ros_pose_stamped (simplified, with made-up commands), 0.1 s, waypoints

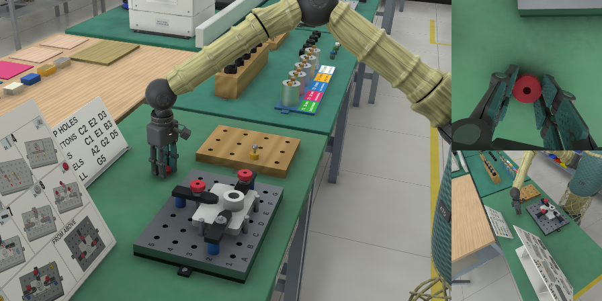R 889 -326 23, -1 0 -100, 62 79 0, 34. Base. Camera 780 1008 815, -5 -88 -48, -100 4 3
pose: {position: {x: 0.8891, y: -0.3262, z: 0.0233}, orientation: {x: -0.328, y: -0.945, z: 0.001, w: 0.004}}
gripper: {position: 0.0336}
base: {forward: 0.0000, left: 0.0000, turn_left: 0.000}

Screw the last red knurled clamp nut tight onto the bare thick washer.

pose: {position: {x: 0.8875, y: -0.3240, z: 0.0360}, orientation: {x: -0.329, y: -0.944, z: 0.000, w: 0.004}}
gripper: {position: 0.0282}
base: {forward: -0.0003, left: 0.0000, turn_left: 0.000}
